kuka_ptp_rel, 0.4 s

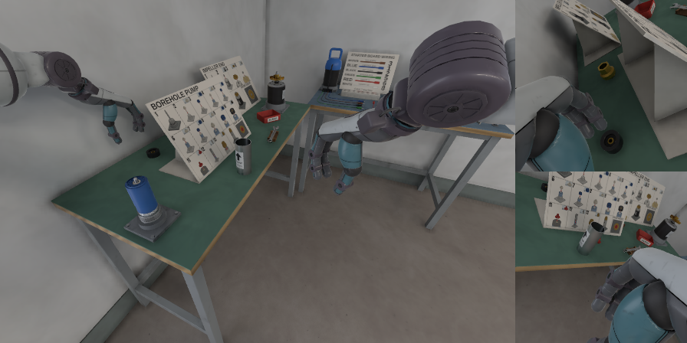R joints 150 58 -105 132 -104 62 -125, 614 -120 212, 0 0 -100, 91 42 0, 34, tips 21 31 153, 34 85 155, 9 85 154. L joints -27 123 49 75 111 -42 -2, 894 502 155, 0 0 -100, -98 22 0, 72, tips 21 -12 153, 34 -104 155, 9 -104 154. Torso joints 330. Base. Camera 252 7 494, 80 6 -60, 7 -100 0

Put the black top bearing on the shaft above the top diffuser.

R: PTP_REL {A1 0.04, A2 -0.04, A3 0.02, A4 0.06, A5 -0.01, A6 0.05, A7 0.08}
L: PTP_REL {A1 -12.55, A2 7.86, A3 6.47, A4 -17.03, A5 9.66, A6 0.33, A7 -12.80}
